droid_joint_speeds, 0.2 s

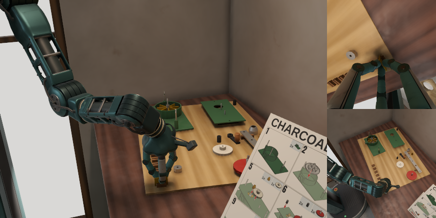R joints 54 25 76 43 -93 111, 410 -307 41, 2 10 -100, -92 -38 -5, 5, tips 0 -10 153, 10 6 154, -9 5 153. Torso joints 757. Base. Camera 241 -1107 562, 21 91 -37, 97 -25 -5

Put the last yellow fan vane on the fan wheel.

[0.00, 0.00, 0.02, 0.00, -0.02, 0.01, 1.00, 0.000, 0.012, -0.007, -0.010, -0.006, -0.009, 0.008, -0.005, -0.008, 0.000, 0.000, 0.000, 0.00]
